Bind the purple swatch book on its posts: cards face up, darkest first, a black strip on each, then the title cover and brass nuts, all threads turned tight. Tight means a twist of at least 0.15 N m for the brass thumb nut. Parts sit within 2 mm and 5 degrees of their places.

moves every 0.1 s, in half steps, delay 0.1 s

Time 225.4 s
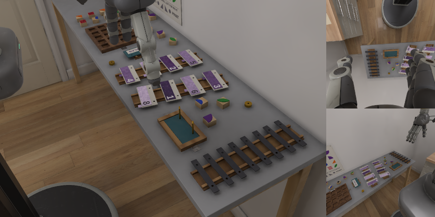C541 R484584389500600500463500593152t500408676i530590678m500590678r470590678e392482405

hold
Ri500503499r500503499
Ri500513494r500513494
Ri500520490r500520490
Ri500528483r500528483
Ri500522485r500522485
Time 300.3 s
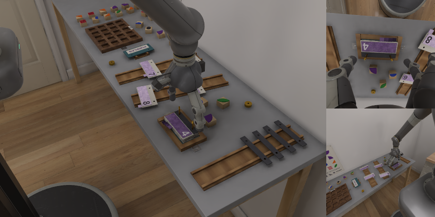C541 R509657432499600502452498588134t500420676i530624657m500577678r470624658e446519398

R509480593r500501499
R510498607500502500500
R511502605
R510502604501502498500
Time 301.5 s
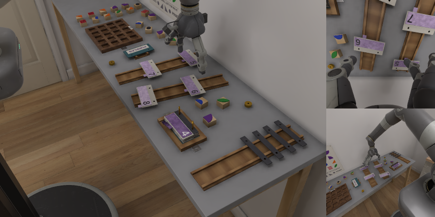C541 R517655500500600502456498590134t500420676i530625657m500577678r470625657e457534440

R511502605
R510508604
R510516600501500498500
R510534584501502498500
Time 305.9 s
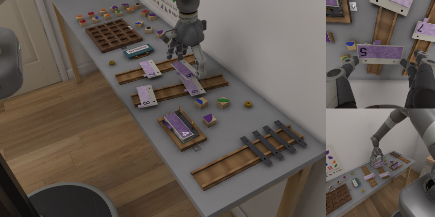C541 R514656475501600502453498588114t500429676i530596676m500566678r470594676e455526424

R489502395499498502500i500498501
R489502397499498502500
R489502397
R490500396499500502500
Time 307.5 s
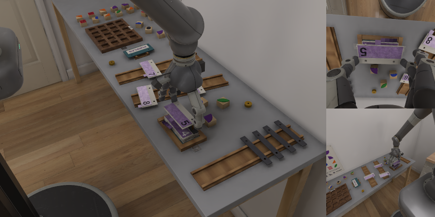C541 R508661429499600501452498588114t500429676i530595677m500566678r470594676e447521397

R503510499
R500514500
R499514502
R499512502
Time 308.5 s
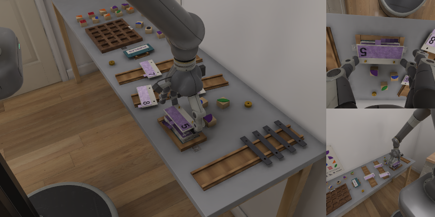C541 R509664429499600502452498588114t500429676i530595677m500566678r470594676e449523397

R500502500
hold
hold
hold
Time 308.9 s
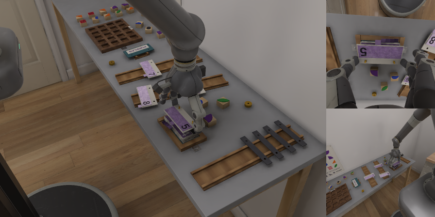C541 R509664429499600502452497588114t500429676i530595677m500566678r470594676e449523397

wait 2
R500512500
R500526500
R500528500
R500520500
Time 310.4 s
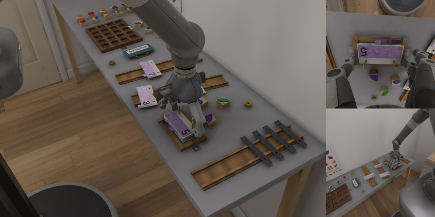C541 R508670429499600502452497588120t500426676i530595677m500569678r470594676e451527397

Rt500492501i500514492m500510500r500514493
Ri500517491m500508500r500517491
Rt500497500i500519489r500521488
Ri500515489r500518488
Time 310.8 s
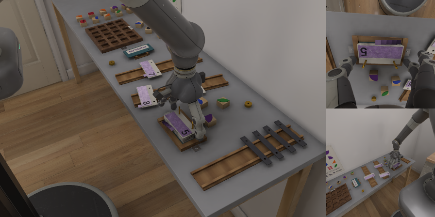C541 R508670429499600502452497588135t500419676i530612668m500577678r470611668e451527397

R500496500i500508493r500513490
R500476500i500505496r500507494
R503454499r500504496
R513434494r500504496
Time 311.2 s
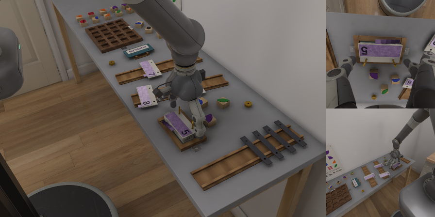C541 R509665429499600502452498588134t500420676i530618663m500577678r470622659e449523397

R528428484i500505496
R557450468i500505495r500505496e497504480
R581482454e519538479
R591502448i500504496r500503497
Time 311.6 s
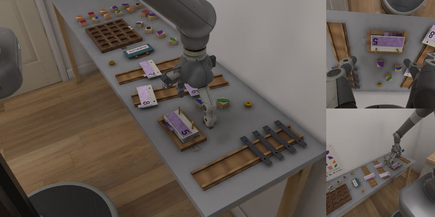C541 R523654421499600502452497588134t500420676i530620661m500577678r470625657e448524394

R593506449i500503497
R590504450i500503497
R590504450
R588510451i500503497
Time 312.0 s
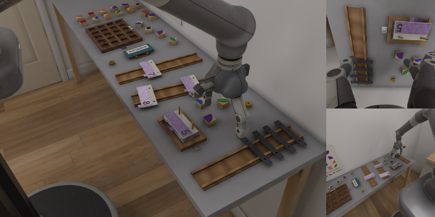C541 R540655411498600503452497588134t500420676i530619662m500577678r470625657e456539393

R581516454498500496500i500503497
R570530462i500503497
R557548468i500506494
R537554480
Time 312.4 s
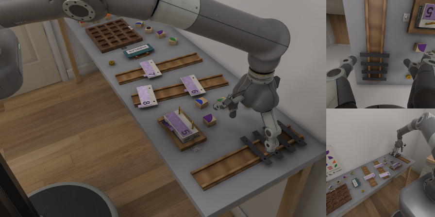C541 R555661402498600502452497588134t500420676i530617663m500577678r470625657e463558397

R516544493
R503524499
hold
hold
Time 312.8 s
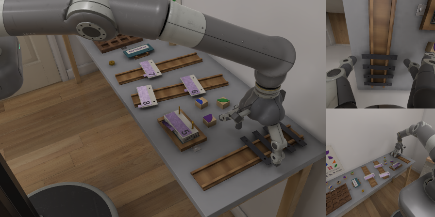C541 R557668401499600502452498588134t500420676i530619662m500577678r470625657e465565399

hold
R500518500t500502500m500499500
R500534500500498500500t500503501m500497501r500499501
R501536503t500506501i500503497m500491501r500495504
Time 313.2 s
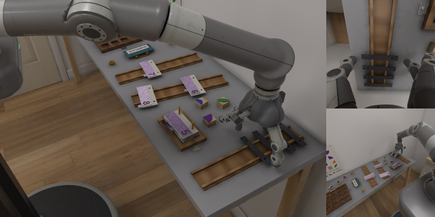C541 R557672401499600502452498587132t500421676i530619662m500577679r470625657e465568399

R502524501t500501500i500506495m500498500r500500501
R500514500t500504501i500504496m500495501r500497502
Rt500498499i500505496m500505499r500503498
Ri500504497m500504499
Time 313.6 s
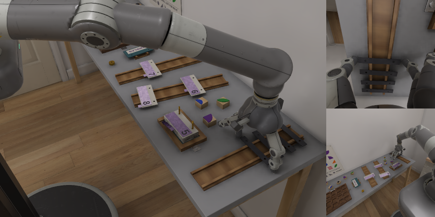C541 R557675401499600502451498587126t500424676i530623659m500573679r470624658e466571400

hold
Rt500504499m500498499
Rt500506500m500489500
Rt500506500
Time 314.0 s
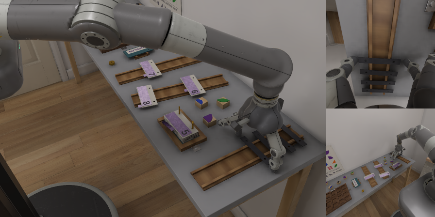C541 R557675401499600502451498587122t500426676i530624658m500572678r470624658e466571400

Rm500495500
Rt500500501
Rt500505502i500499501m500490501r500498502
Rt500510502i500494505m500481501r500494505
Rt500513502i500491508m500479501r500490508
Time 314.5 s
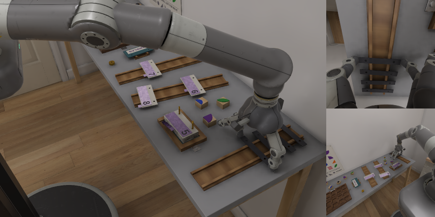C541 R557675401499600501451498587115t500427676i530622659m500566678r470622659e466570400

R498498499t500515501i500491507m500478500
R500484500t500516501i500492506r500492506
R500466500i500494504r500492505
R494444503t500516500i500498502m500480499r500492505
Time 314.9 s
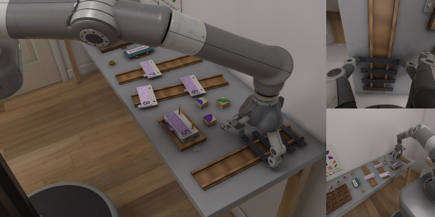C541 R557671401500600501451499587088t500437677i530608670m500549679r470611668e465567399

R487430506t500497499i500518486m500514500r500513489
R469430519t500492499i500518485m500519500r500515488e480416479
R458454522i500514488r500514489e478424478
R474480513t500496499r500506495e488462489
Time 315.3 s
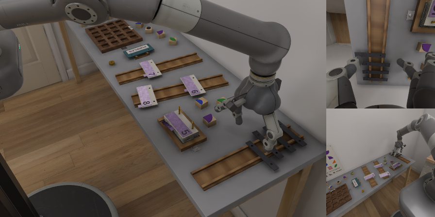C541 R552658404500600501451499587103t500435677i530623658m500562679r470622659e461550395

hold
hold
Rm500501500
hold
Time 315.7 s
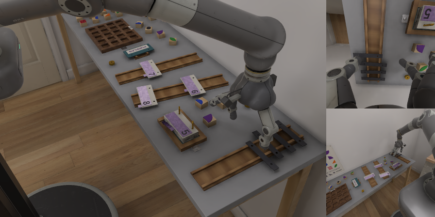C541 R551658405499600501451498587107t500434676i530624657m500564678r470624657e461550395

R504500498t500496500m500504500
R515502486501500498500t500488500m500512500
R525504475m500513500
R532508468502500497500t500489500
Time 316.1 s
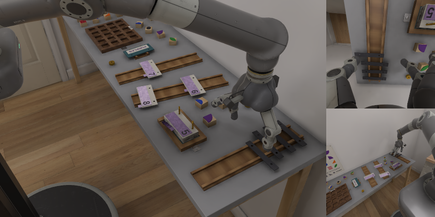C541 R554658402500600502451498587125t500426676i530625657m500574679r470624657e462553395

R535520467502498497500t500493500
R529532473
R519540483501500498500t500499500
R510536494
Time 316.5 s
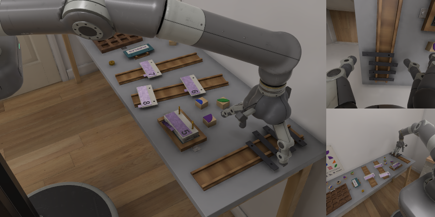C541 R560664396501600504451498587135t500419676i530625657m500577678r470624657e464566397

R503524499
R500512500
hold
hold
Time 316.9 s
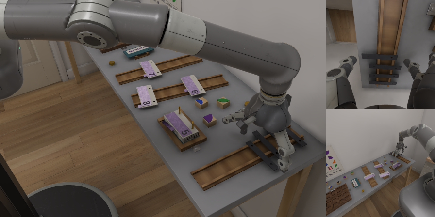C541 R560668396502600503451498587134t500420676i530625657m500577678r470624657e465569397

hold
Rt500502500
Rt500505501i500499502m500494501r500499501
Rt500503500i500500501m500497500r500501500
Rt500505501i500498502m500493501r500499502
Rt500499499i500499500m500501499r500501500
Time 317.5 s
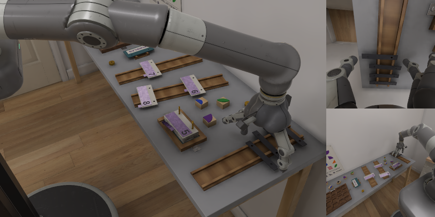C541 R560668396502600503451498587127t500423676i530625657m500574679r470625657e465569397

Rt500501500m500497500r500499501
R500504500t500499499i500505495m500503499r500500499
R499520502i500505496
R499532502r500501499
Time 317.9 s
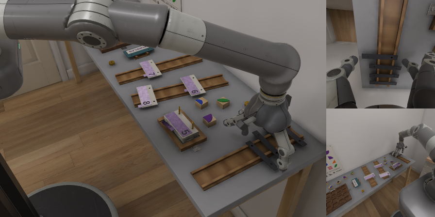C541 R560669396502600503451498587126t500423676i530620661m500573678r470623658e465570397

R500534500i500505496
R500524500i500502498
R500510500
hold
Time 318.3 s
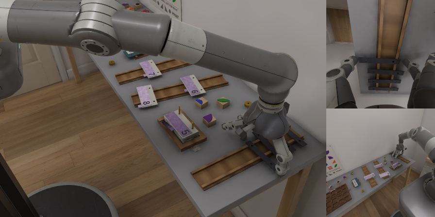C541 R560675396502600503451498587128t500423676i530624658m500575678r470625656e465574398

R500500500i500502498
hold
Rt500505500i500502498m500494500
Rm500490500
Rm500495500
Rt500503500m500495500
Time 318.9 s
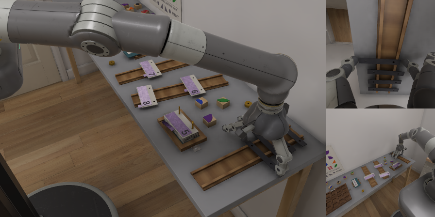C541 R560675396502600503451498587118t500427676i530622660m500568678r470625657e465574398

Rt500501501m500495501r500499501
Rt500506502i500499500m500486501r500494505
Rt500512502i500495504m500479501r500493506
Rt500513502i500493506m500480501r500493506
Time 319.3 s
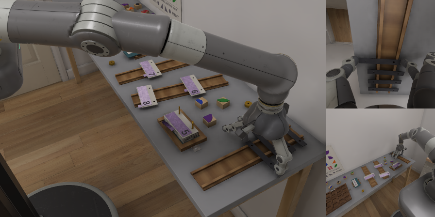C541 R560675396502600503451498587115t500427676i530619662m500566678r470622659e465574398

R500496500t500516501i500494505m500478500r500492506
R500482500i500495503r500492506
R497460501i500495503r500492506
R491432504r500492505
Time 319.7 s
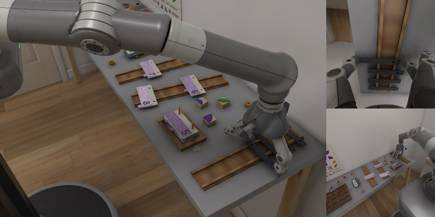C541 R560672396502600503451498587113t500428676i530609670m500565678r470613666e465570397

R482420511t500501499i500507495m500505499r500498501
R464438523t500495499i500518486r500513490
R451462530i500517487
R468482521i500513490r500514489
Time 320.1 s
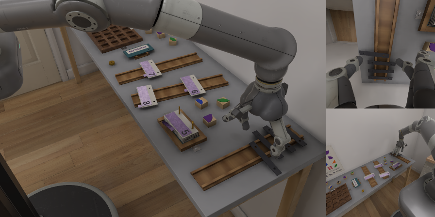C541 R553657401503600503451499587105t500434676i530613667m500562678r470618662e460550393

R490494506m500502500
Rr500503497
Ri500505496
Ri500505496
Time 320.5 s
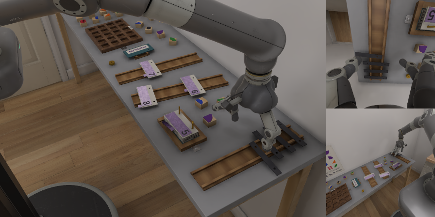C541 R552657401502600503451498587107t500434676i530619662m500564678r470624657e460549393

R500500500500502500500t500504500i500505495m500496500
R503504499500512500500t500512500m500488500
R505506498499524502500m500488500
R506506497499530502500m500488500
